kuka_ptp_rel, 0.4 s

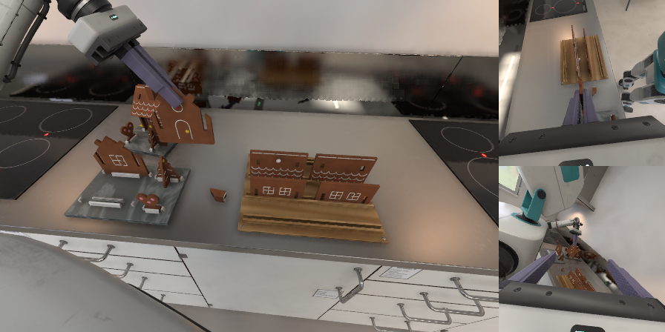R joints 19 50 60 132 -40 88 -21, 234 -238 414, 36 93 -7, 88 -32 35, 128. L joints 66 71 -28 94 -69 104 -40, 443 345 255, 21 -54 -82, -93 -35 -1, 7. Torso joints 390. Base. Head 25 44. Camera 144 35 454, 64 31 -70, 43 -90 0

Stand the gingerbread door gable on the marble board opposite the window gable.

L: PTP_REL {A1 -12.05, A2 21.86, A3 2.53, A4 1.20, A5 14.94, A6 -4.59, A7 -14.39}
L: GRIP(7.9)
